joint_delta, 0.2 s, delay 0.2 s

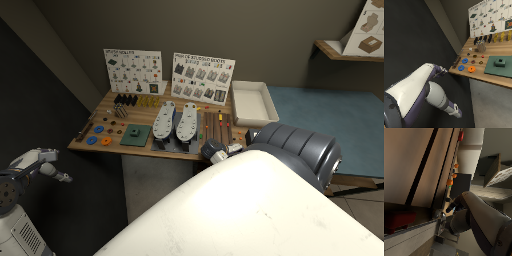R joints -27 4 7 119 -50 -114 40, 145 -412 14, -74 -19 -64, 25 -97 0, 12, tips 15 27 125, 15 66 125, 6 43 74, -10 40 66, -21 39 59. L joints 19 18 -10 135 12 -102 28, 497 198 253, 18 -9 -98, -98 -8 -18, 96, tips 15 12 123, 21 -106 124, 4 -106 125, -13 -107 122, -28 -104 102. Torso joints 818. Base. Head -40 54. Camera 106 -46 672, 45 -37 -81, -64 -77 0

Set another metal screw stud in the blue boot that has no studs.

R502497499484501509511500t499500500i500500500m500500499l500500500
